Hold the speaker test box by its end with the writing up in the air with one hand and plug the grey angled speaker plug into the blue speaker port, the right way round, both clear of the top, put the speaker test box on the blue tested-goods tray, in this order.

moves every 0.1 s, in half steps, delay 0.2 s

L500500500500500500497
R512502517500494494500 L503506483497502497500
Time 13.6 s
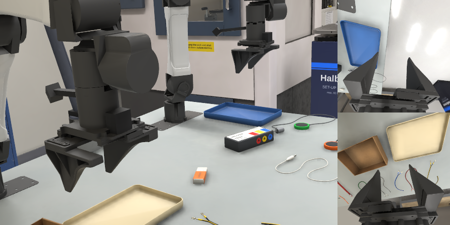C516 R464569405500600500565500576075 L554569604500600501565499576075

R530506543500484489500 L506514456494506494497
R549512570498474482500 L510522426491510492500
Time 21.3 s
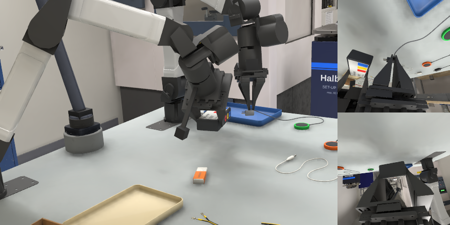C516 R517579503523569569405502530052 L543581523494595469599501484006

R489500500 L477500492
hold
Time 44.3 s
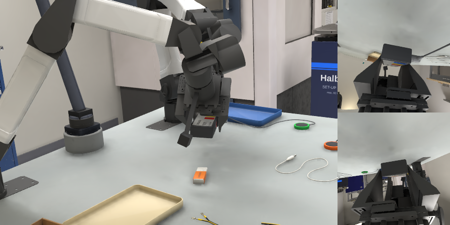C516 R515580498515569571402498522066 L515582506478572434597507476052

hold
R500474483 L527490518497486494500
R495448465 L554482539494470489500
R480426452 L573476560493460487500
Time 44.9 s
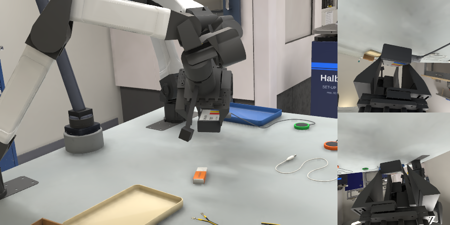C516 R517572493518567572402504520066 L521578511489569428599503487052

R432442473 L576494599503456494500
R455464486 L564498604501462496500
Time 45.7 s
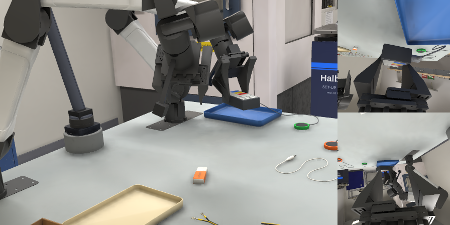C516 R505561487515569571402499522066 L542579552528572437592498538052

L497510592499474499500
L497510569499480499500
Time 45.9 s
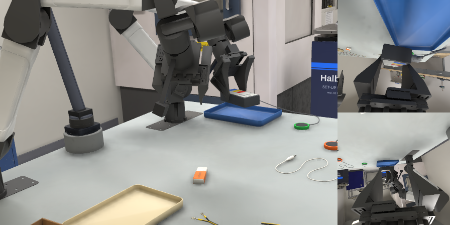C516 R505561487515569571402499522066 L542580562534572440588498547052

L496506547499488499500
L499502524499494499500
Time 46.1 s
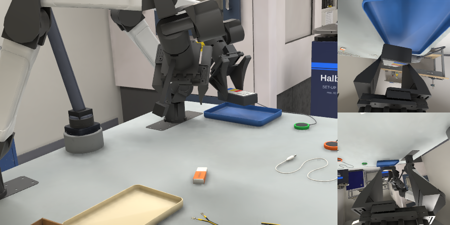C516 R505561487515569571402499522066 L541582570538573443584497554052

hold
hold
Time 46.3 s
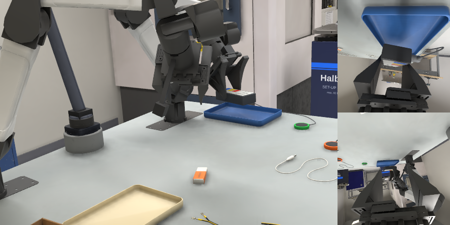C516 R505561487515569571402499522066 L541582573540573444583498556052

hold
L510518496496498496500
L514538494497498494500
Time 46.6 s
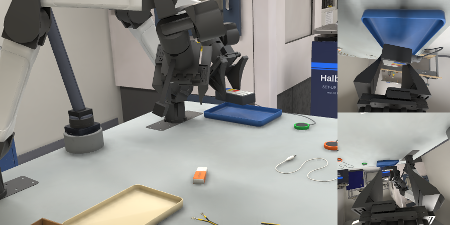C516 R505561487515569571402499522066 L541582573540573444583497556052

L513552496497498494500
L508552497
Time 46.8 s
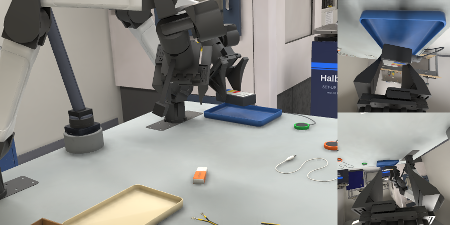C516 R505561487515569571402499522066 L542586573541572444582497557052

L504544496
L501532496
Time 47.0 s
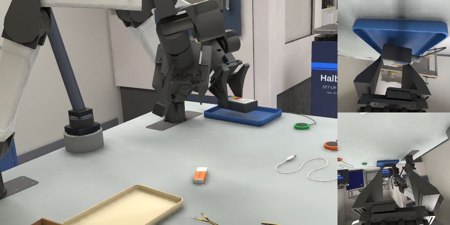C516 R505561487515569571402499522066 L542591573542572444582496557052

L503516497
L503508497499500499514
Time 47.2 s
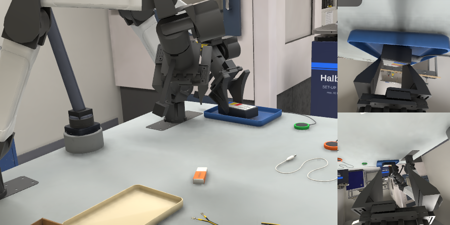C516 R505561487515569571402499522066 L543594573542571444582496557052

L499508501
hold
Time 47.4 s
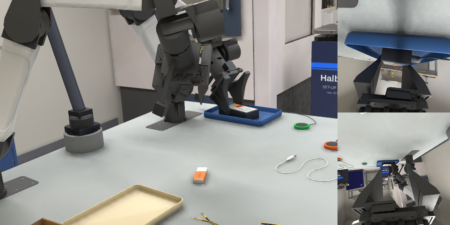C516 R505561487515569571402499522066 L543595572543570443582496557060

hold
hold
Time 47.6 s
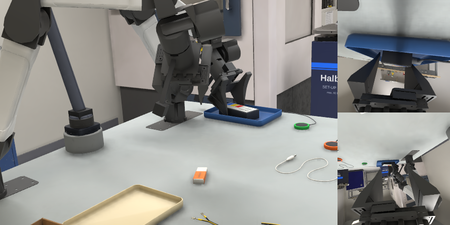C516 R505561487515569571402499522066 L543595572543570443582496557066

hold
L499480510
L495454517
L489430520
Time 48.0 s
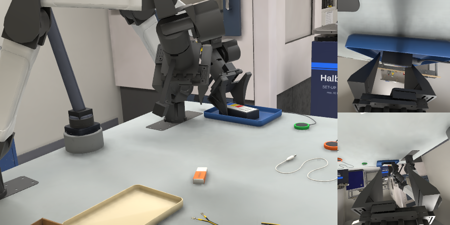C516 R505561487515569571402499522066 L543594573543570443582496557066

L488418519501500501500
L490418513
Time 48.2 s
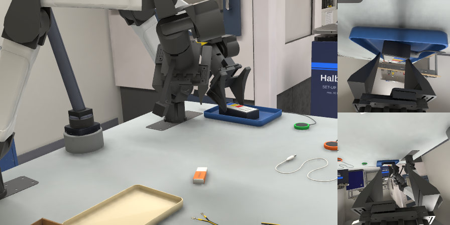C516 R505561487515569571402499522066 L542588575543571444582496557066

L493428507
L496454501
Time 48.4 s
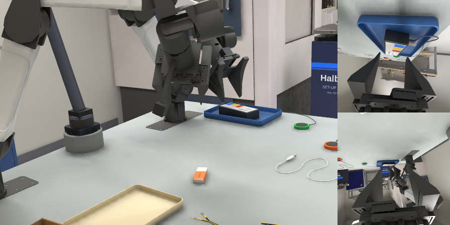C516 R505561487515569571402499522066 L541580576543571444582496557066

hold
hold
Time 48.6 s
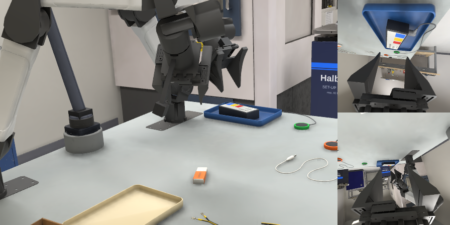C516 R505561487515569571402499522066 L541575576543571444582496557066

hold
hold
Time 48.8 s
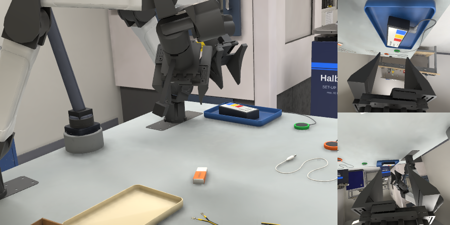C516 R505561487515569571402499522066 L540574576543571444582496557066

hold
hold
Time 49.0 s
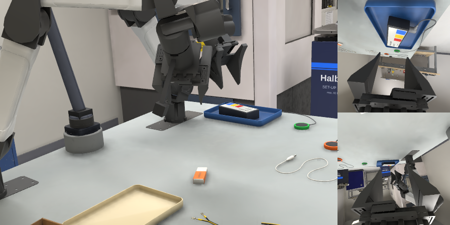C516 R505561487515569571402499522066 L540574576543571444582496557066

hold
hold
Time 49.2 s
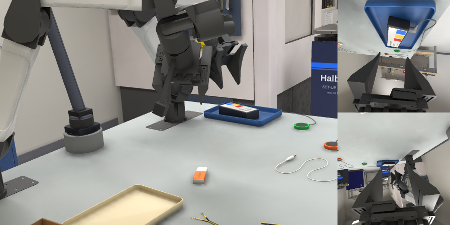C516 R505561487515569571402499522066 L540574576543571444582496557066

hold
hold
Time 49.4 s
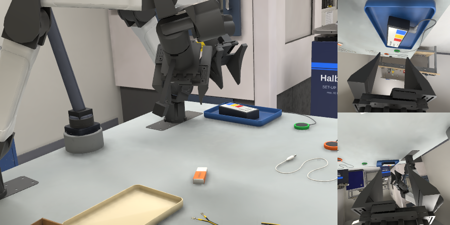C516 R505561487515569571402499522066 L540574576543571444582496557066

hold
hold
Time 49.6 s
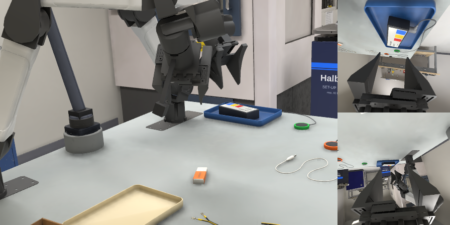C516 R505561487515569571402499522066 L540574576543571444582496557066

done
